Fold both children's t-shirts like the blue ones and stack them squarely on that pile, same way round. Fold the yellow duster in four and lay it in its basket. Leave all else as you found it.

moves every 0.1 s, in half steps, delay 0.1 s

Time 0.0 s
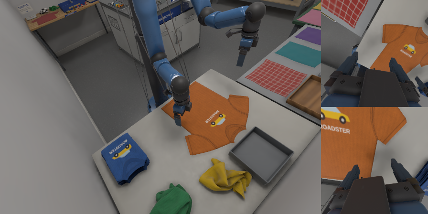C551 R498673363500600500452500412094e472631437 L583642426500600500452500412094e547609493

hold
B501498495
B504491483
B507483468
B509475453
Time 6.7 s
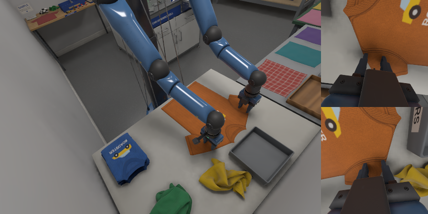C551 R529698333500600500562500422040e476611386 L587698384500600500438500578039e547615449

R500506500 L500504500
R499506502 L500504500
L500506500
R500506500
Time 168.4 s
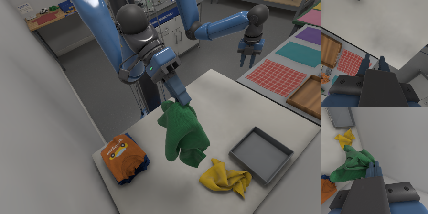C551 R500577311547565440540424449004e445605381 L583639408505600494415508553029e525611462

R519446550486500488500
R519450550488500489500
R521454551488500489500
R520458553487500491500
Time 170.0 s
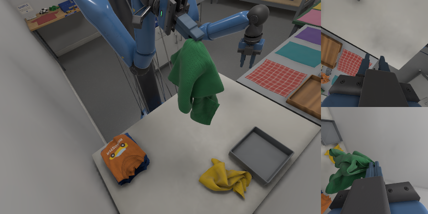C551 R512554340557540428525408468004e455606395 L583639408505600494415508553029e525611462

hold
hold
hold
hold
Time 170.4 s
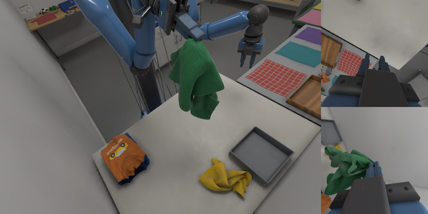C551 R512554340557540428525408468004e455606395 L583639408505600494415508553029e525611462

hold
hold
hold
hold
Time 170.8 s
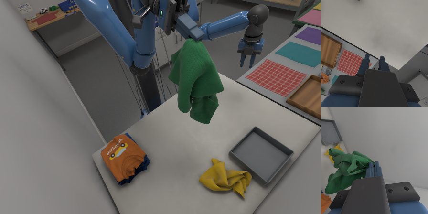C551 R512554340557540428525408468004e455606395 L583639408505600494415508553029e525611462

hold
hold
hold
hold
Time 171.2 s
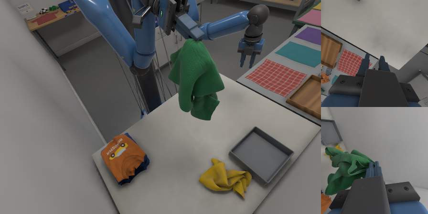C551 R512554340557540428525408468004e455606395 L583639408505600494415508553029e525611462

hold
hold
hold
hold
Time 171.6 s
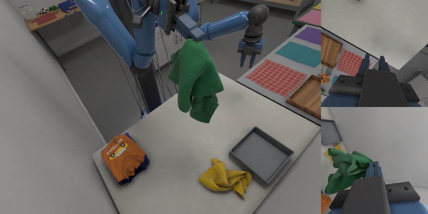C551 R512554340557540428525408468004e455606395 L583639408505600494415508553029e525611462

hold
hold
hold
hold
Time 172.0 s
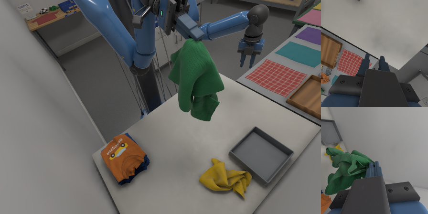C551 R512554340557540428525408468004e455606395 L583639408505600494415508553029e525611462

hold
hold
hold
hold
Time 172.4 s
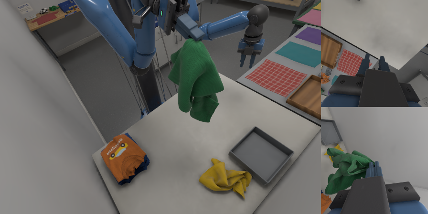C551 R512554340557540428525408468004e455606395 L583639408505600494415508553029e525611462

hold
hold
hold
hold
hold
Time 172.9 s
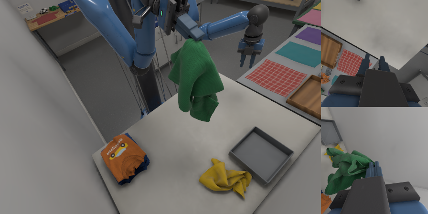C551 R512554340557540428525408468004e455606395 L583639408505600494415508553029e525611462

hold
R503504499500496500500 L496500500498500504503
R504508500500492500500 L492500498495500506505
R505512498502488501500 L491500495494500508500
R507516499502484501500 L488500494492500511509
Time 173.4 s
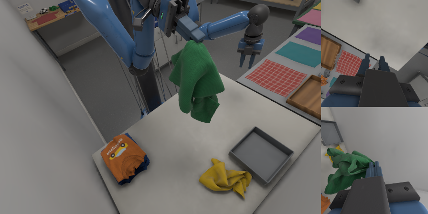C551 R513556340559541431527409469004e453606395 L582639408502600491415506552029e525611462

R508518502502482501500 L485502494490500515500
R508518502500482500500 L485502494488502514500
R507516504500482500500 L485502494488502514500
R506516505502480501500 L485502494486502513504
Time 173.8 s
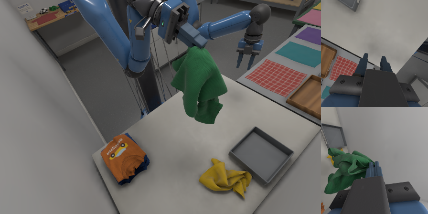C551 R515560340568542440531409472004e448608394 L578639406491598484415501553038e526611463

R503516506502480501500 L483502493486506510500
R503516506500480500500 L483502493486508510500
R503514508500480500500 L483502493486506510500
R501514507499480502500 L483502493486506510503
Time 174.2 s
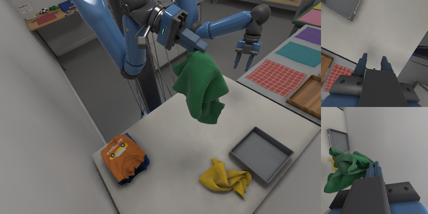C551 R516564341576543451536409477004e444609394 L575640405482595474417499556042e525611465

R501514507499482502500 L484504496486506510500
R500512509500482500500 L485504494486506510500
R501512512500480500500 L483502493486508510500
R501512512500480500500 L483502493486508510503
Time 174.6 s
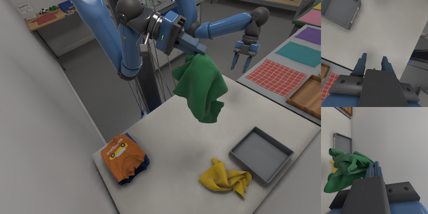C551 R516567343582543463539410482004e440610394 L571641404472589465420499560045e524612467

R499512511500480500500 L483504493486506510500
R499512511502480501500 L481504493486506510500
R499510511502482501500 L483502493486506510500
R498510512500482500500 L483502493486506510504
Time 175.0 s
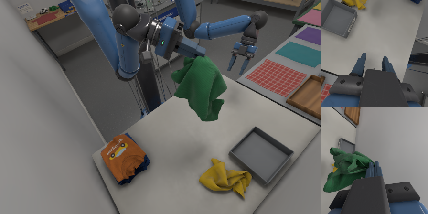C551 R516570345587544476542410488004e437611393 L567642402463582457424499565048e523612469

R500510513499480502500 L481504493487508511500
R500510513499480502500 L482502491490508511500
R499510515500480500500 L482502491490508511500
R496510516500480500500 L482502491489508512504
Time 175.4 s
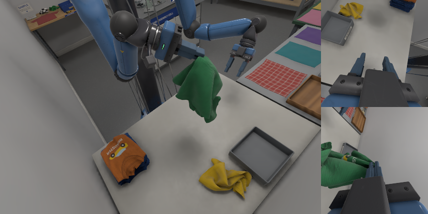C551 R516572348589544489544410495004e436611392 L563642400454575452428499569052e523612469

R495508518499482502500 L481504493489508512500
R497508519499482502500 L481502493490508511500
R496508521500480500500 L482502491490508511500
R493508521502480501500 L482504491489508512504
